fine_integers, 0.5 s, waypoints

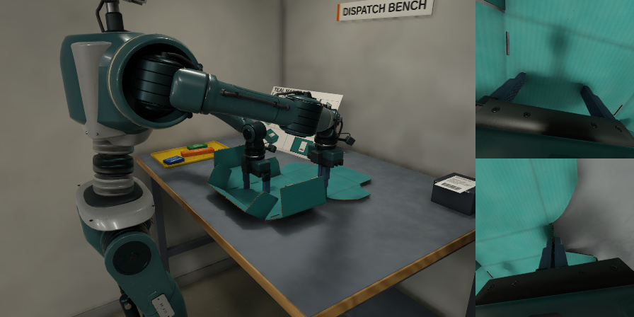R 573 -133 65, -1 0 -100, 0 -100 0, 3. L 421 26 15, 1 0 -100, 1 -100 0, 109. Base. Camera -159 -906 519, 46 83 -33, 87 -49 -3
57338,-13309,6456,-31369,-73,185,288,42125,2635,1479,31414,184,98,10891,0,0,0

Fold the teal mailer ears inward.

52763,-13433,8481,-31450,-71,-1128,425,42006,2822,194,31443,70,57,11000,9,-9,1
